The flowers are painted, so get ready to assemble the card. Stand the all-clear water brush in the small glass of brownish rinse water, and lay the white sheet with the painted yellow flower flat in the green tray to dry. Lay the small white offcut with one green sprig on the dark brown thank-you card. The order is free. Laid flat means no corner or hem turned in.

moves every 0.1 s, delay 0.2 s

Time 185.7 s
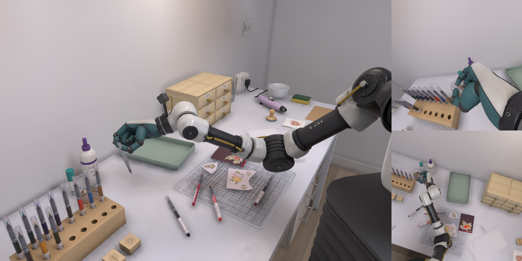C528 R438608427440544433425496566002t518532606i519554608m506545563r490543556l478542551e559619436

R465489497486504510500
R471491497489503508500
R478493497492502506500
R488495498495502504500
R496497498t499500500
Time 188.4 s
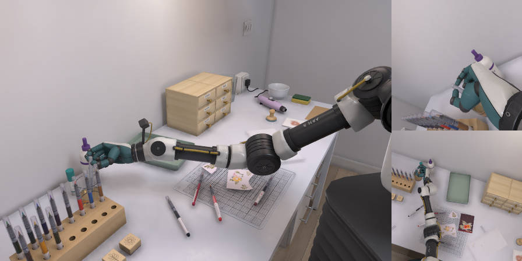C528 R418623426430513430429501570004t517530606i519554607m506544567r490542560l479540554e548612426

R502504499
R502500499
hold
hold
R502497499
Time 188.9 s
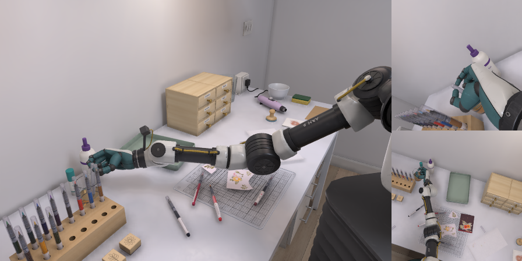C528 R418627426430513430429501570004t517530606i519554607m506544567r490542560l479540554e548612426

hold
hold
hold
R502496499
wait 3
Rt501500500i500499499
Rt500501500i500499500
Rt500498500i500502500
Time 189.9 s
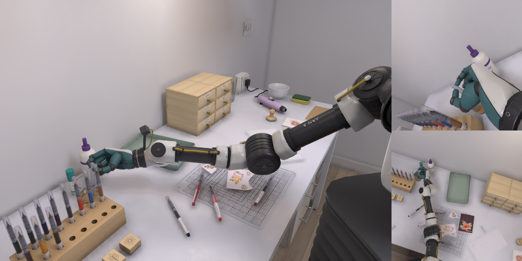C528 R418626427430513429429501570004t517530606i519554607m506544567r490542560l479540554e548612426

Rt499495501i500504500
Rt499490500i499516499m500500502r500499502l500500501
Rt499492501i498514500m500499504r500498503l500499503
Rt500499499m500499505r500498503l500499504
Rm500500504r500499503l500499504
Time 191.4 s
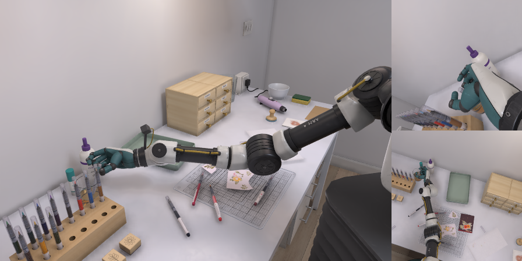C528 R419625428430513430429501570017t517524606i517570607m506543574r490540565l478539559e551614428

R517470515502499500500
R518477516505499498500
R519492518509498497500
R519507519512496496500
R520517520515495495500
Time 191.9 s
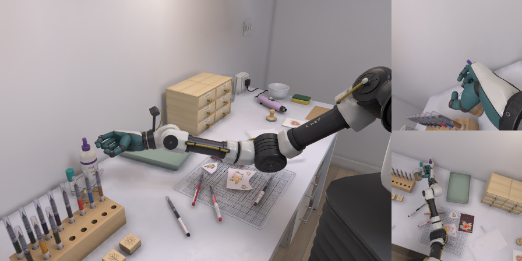C528 R428614437432520430428498569017t517524606i517570607m506543574r490540565l478539559e558616438

R520520520516494495500
R521521519517494495500
R522520519517493495500
R523519518516492495500
R524516517516492495500
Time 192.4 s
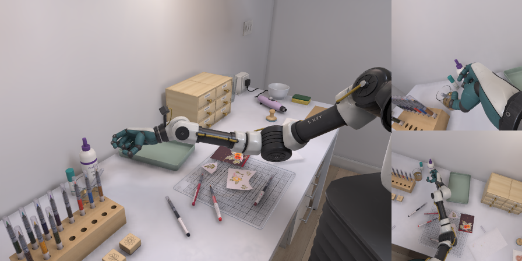C528 R438625447441544432421487560017t517524606i517570607m506543574r490540565l478539559e566615450

R524516517516491495500
R524515516515490495500
R524513515514490496500
R525512514514490496500
R526511513515489496500
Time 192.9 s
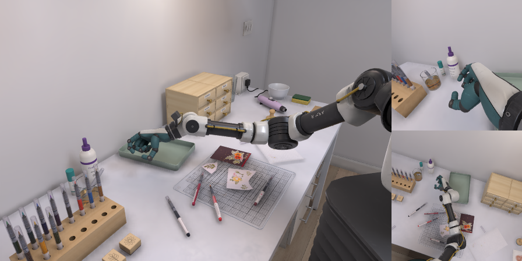C528 R451636457457567440411479541017t517524606i517570607m506543574r490540565l478539559e574611461

R526510513514488497500
R525509512513488497500
R525507512513487497500
R525506510513487497500
R525506510512486497500
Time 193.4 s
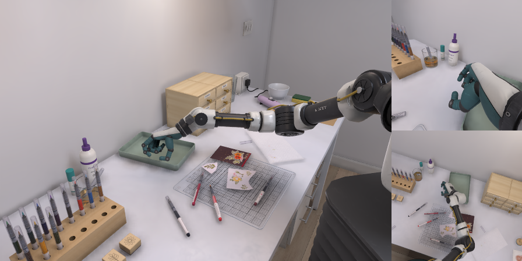C528 R464644465472583452404477516017t517524606i517570607m506543574r490540565l478539559e581604471

R525505509511486497500
R525503509511485498500
R525502507511485498500
R524502507510485498500
R524502506510484498500
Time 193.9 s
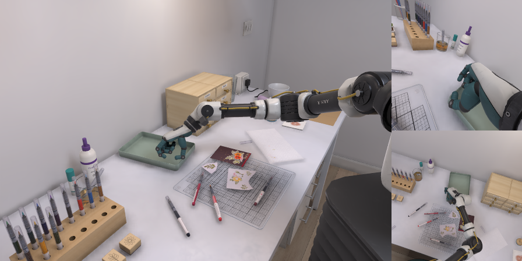C528 R479648472488594468403482482017t517524606i517570607m506543574r490540565l478539559e586594479

R524501506509484498500
R523499504509484499500
R523498503508483499500
R523498503507483499500
R522498503507483499500
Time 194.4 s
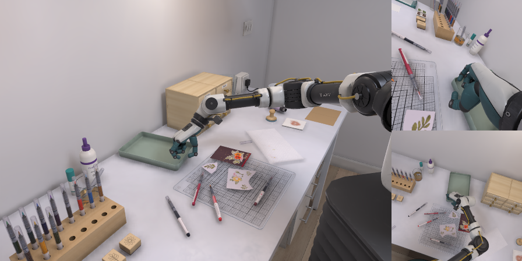C528 R491650476498599483413490452017t517524606i517570607m506543574r490540565l478539559e589583484

R521498502506483500500
R520497500505482500500
R520496500505482500500
R520496499505482500500
R520496498504482500500
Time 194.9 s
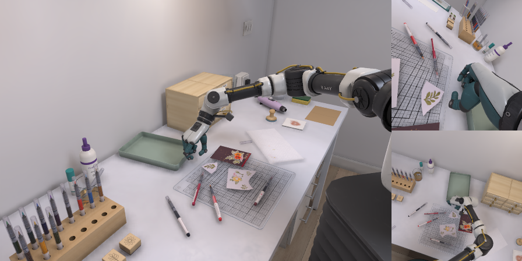C528 R502649477501600494433496426017t517524606i517570607m506543574r490540565l478539559e589573486

R520495497503482500500
R519495496502482500500
R518495495501482501500
R517495495501482501500
R515495495501485500500
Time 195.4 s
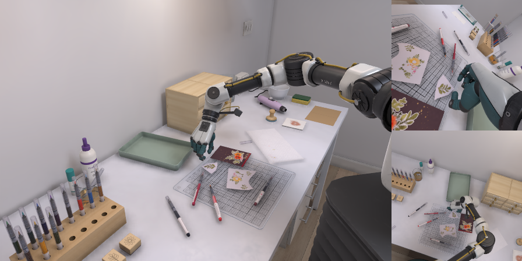C528 R510649477501600500458500409017t517524606i517570607m506543574r490540565l478539559e587564487

R512496496500489500500
R508496497500494500500
hold
R503497498500499500500
hold
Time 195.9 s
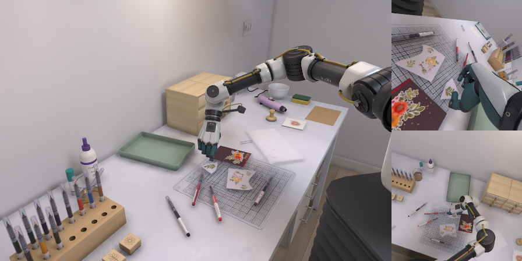C528 R516647475500600501478501402017t517524606i517570607m506543574r490540565l478539559e586560487

R502498499
hold
hold
hold
R502498499e505509501
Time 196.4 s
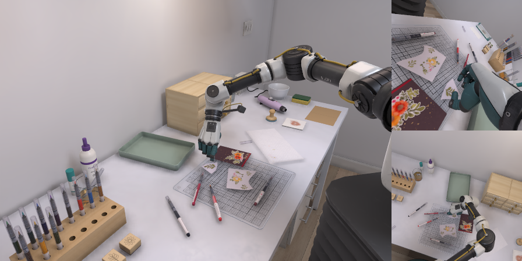C528 R516648475500600500478500402017t517524606i517570607m506543574r490540565l478539559e586561487

Re509516500
Re511521499
R503499499e510523497
Re509523495
R502499499e507522492
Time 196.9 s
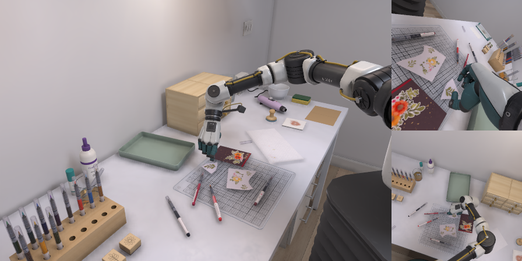C528 R516647475500600500478500402017t517524606i517570607m506543574r490540565l478539559e590567487

Re505519490
Re502516488
Re500513487
R501499499e499510486
Re497507486
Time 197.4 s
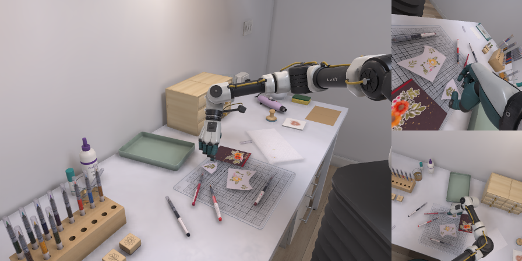C528 R516647475500600500478500402017t517524606i517570607m506543574r490540565l478539559e592575482

Re496504486
Re495501486
Re494499486
Re493497486
Re492496486
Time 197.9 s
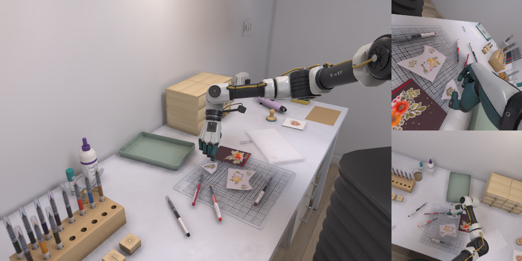C528 R516648475500600500478500402017t517524606i517570607m506543574r490540565l478539559e590576476

R501498499e492494486
Re491493486
Re489491486
R501498498e490492488
Re493494492
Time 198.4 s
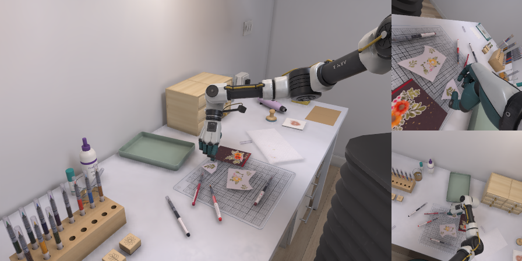C528 R516648475500600500478500402017t517524606i517570607m506543574r490540565l478539559e586573469

R501498499
hold
hold
hold
hold
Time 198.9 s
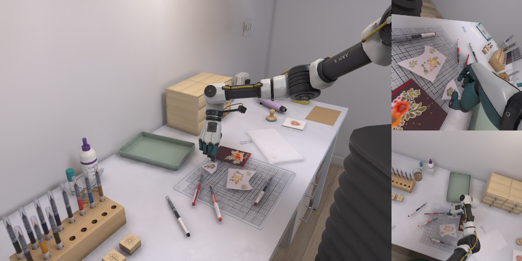C528 R516648475500600500479500402017t517524606i517570607m506543574r490540565l478539559e585572467

hold
Rt500499503i499502505m500500503
Rt501491512i500512514m499502518
Rt501479517i501525516m498521540
Rt501471513i504527510m499545543
Rt498474504i505518503m501553530
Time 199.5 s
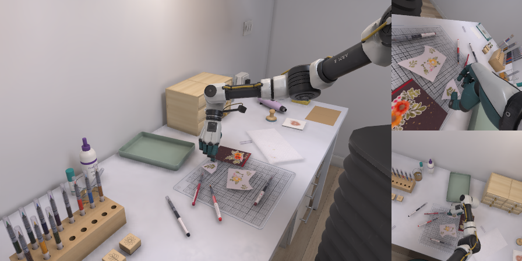C528 R516647475500600500478500402036t518514619i517584622m505547596r490540565l478539559e585572467

Ri505507500m502537511
Rt497493499i504505499m501522501
hold
hold
hold
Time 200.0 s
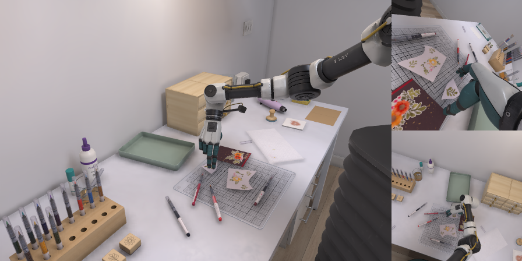C528 R516647475500600500478500402096t515488623i523604625m506603626r490540565l478539559e585571467

hold
R500499499t500511501i500484501m500488500
R500500498
R501501498t500514501i500488500m500488500
R501502498t500512500i500496500m500489500
R500503498t500506500i500495500m500495500
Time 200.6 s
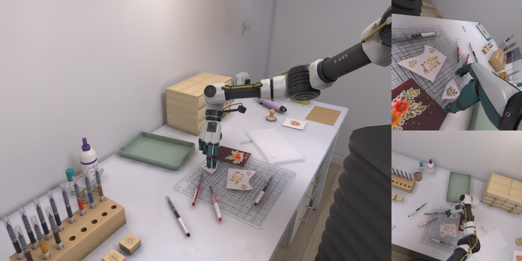C528 R516648475500600500478500402077t515500624i524590625m506594625r490540565l478539559e585572466

R500503498500501500500t500504500m500495500
R501502498t500506500i500496500
R501502499t500502500i500499500
R501503499t500506500i500497500m500497500r500501500
R501503498t500498500i500501500m500499500r500501501
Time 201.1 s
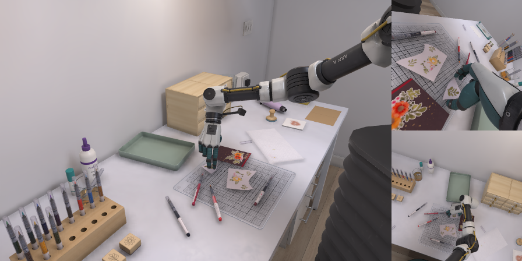C528 R516651475500600500478500403060t515510624i524584625m506586625r490540565l478539559e583573465

R500503498t500498500
R500503499m500501500
R501504498
R501504498
R501505499
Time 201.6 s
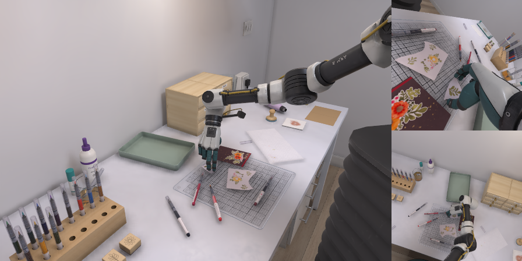C528 R516654475500600500478500403061t515509624i524585625m506585625r490541566l478539559e581574462

R501506499
R502505499
R502506499
hold
hold
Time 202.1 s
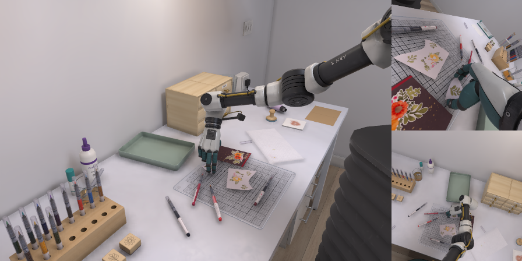C528 R515655475500600500478500403062t515509624i524585625m506585625r490541566l478539559e577574460

Rt500506500i500494500m500495501
Rt500512500i500487500m500488501
hold
Rt500512500i499488500m500489501
Rt500511500i499488500m500501500
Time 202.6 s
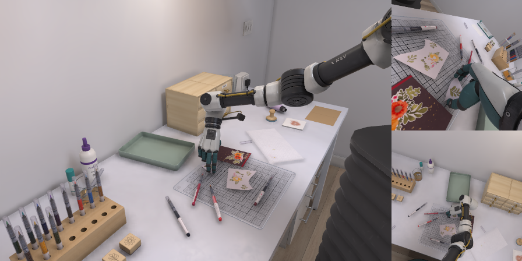C528 R515655475500600500478500402049t515513625i524577625m506577625r490541566l478539559e577573460

Rt500501500i499497500m500499500
Rt500508499i499495499m500495499r500500499
Rt501515497i499492498m500490498r500500497l501500497
Rt501519497i499490498m500489498
Rt501518497m500491498r500500497
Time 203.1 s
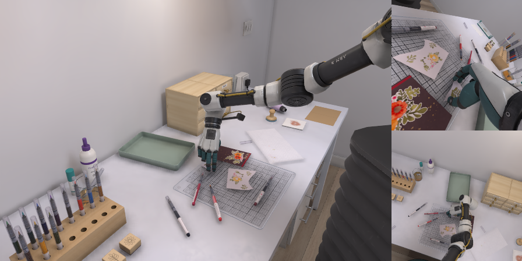C528 R515655475500600500478500403043t515515625i524572625m506575625r490541566l478539559e577573460

Rt501515497i499494499m500492498r500500497l501501498
Rt501513498i499495500m500493499l501501498
Ri500495500r499500497l500500498
Rt500508499i500495500m500494500l500500498
Rt500507498i500495499m500494499r500500497l500500498
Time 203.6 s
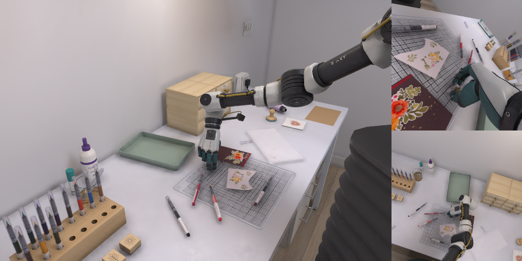C528 R515656475500600500478500403016t516532622i523561623m506564623r491541561l480540555e577574460

Rt500507498i499495499m500494499l500501498
Ri500496500r500501498
Rt500503500i500498501l500501499
Rt500500501i500500501m500499501r500501499l500501499
R503501499t499498501i500501501r500501499
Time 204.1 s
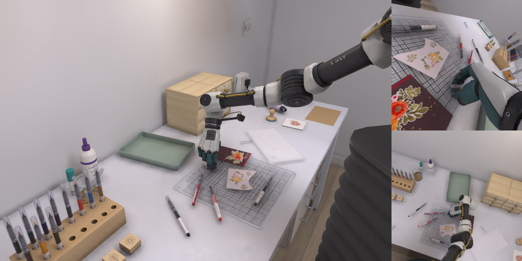C528 R515656475500600500478500403004t516537621i523555623m506558623r490541557l478541552e577574460

R503499499t499497501m500500501r500502499
R503497499t499496502i501502502r499501501l500500501
R503496499t500496501m500501501r500500502l501499503
R502493498t500498501m500500501r500499503l501499503
R501490498t500498501r500499504l501499504
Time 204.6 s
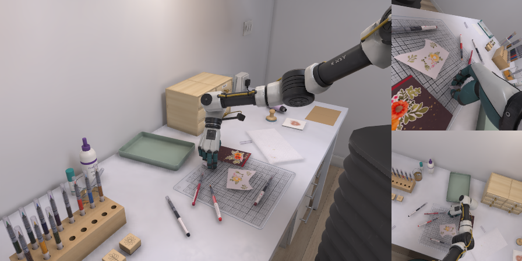C528 R516655475500600500478500403011t516532623i523557625m506559625r490542558l479541553e579574462

R501486498r500499504l500499504
R501484499r500499504
R501485499l500499502
R501489499r500499502
Rl500500501
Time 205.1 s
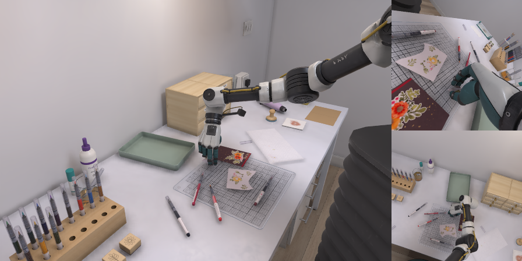C528 R516649475500600501478501403014t515529625i524557625m506559625r490541564l479539557e584572466

R501497498
hold
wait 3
R500498500
R500499500
R500499499
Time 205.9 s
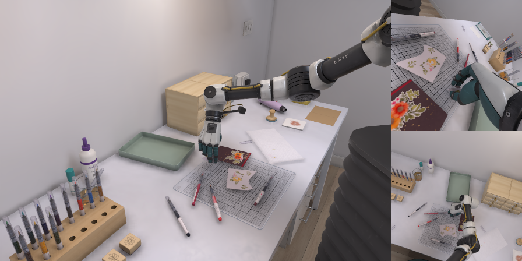C528 R516648475500600500478500403014t515529625i524557625m506559625r490540565l478539558e584572466

hold
hold
hold
R504495503501504500500
R508492508501508500500
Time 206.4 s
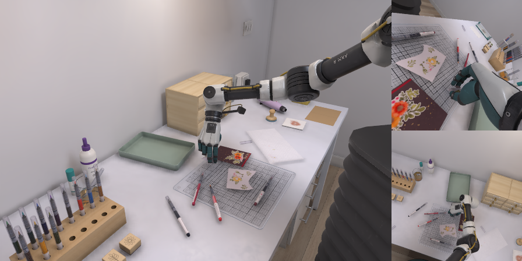C528 R515648475500600500477500403014t515529625i524557625m506559625r490540565l478539558e584572466

R513490514500511501500
R516489517500514501500
R517490519500516500500
R517491519500518500500
R517494519500518500500
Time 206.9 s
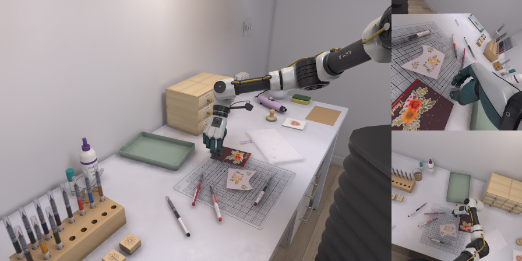C528 R522644484500600501454501411014t515529625i524557625m506559625r490540565l478539558e596563477

R517497519500517500500
R516501519500517500500
R516505519500516500500
R513510514500512500500
R509514510500509500500
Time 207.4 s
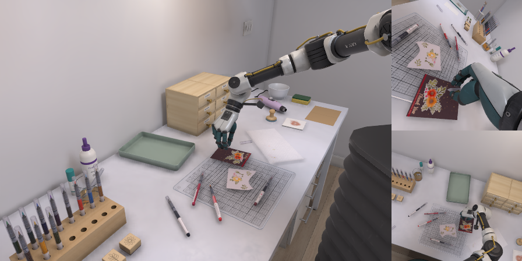C528 R530645494501600500431501428014t515529625i524557625m506559625r490540565l478539558e603550485

R505515504500505500500
R502514500
R501511498
R500507498
hold
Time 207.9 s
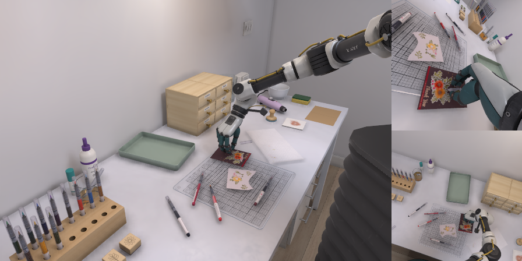C528 R533653497501600500425501434014t515529625i524557625m506559625r490540565l478539558e604557482

hold
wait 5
Ri500501500
Rt500498500i500506501m500504500r500500501l501500501
Rt500495500i500511500m500509500
Rt500494500i500511500m500510500
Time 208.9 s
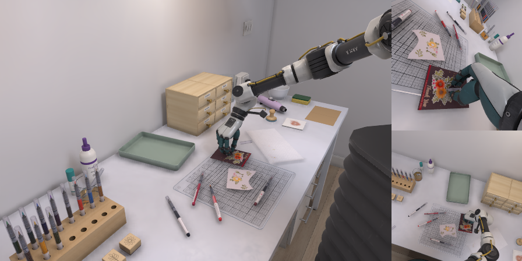C528 R533654497501600500425501434018t515528625i524561626m506562625r490540565l479539559e604559481

Rm500507500
hold
hold
hold
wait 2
R500495499
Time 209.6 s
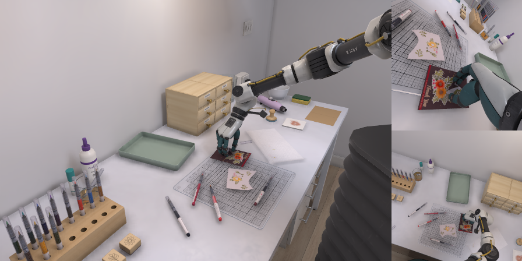C528 R533654497501600500425501434032t515523625i524570625m506571625r490540566l479539559e604559481

R500491499
R500487499
R500484498
R500483498
R500486499
R500491499
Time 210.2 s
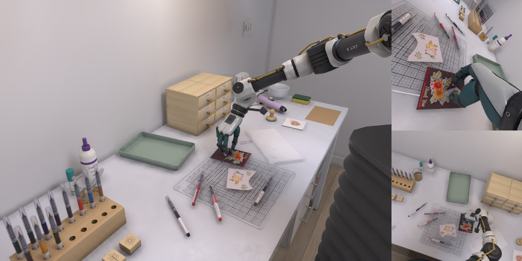C528 R532649497501600500425501434032t515523625i524570625m506571625r490540566l479539559e605551485

hold
hold
R501498498
hold
hold
R500498499t500506500i500495500m500495500
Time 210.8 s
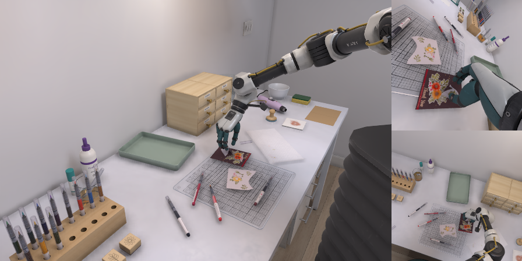C528 R533647497501600500425501434032t515523625i524570625m506571625r490540566l479539559e604549486

R499497500
R499497500t500506500i500495500m500495500
R498497500t500505500i500495500m500494500
Rt500505500i500495500m500495500
R498497500t499505500i500494500m500494500
Rt499505500i500494500m500494500
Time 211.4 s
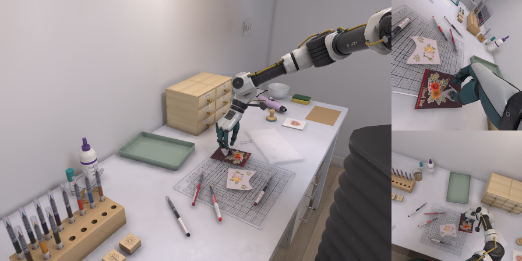C528 R532646497501600500425501434017t516531625i524563626m506563626r490540566l479539559e604549485

R499498500t500505500i500494500m500494500
R500500499t500505500i500494500m500494500
R500502499t500505500i500494500m500494500
R500505499t500505500
R500508499t500506498i499496498m500496498
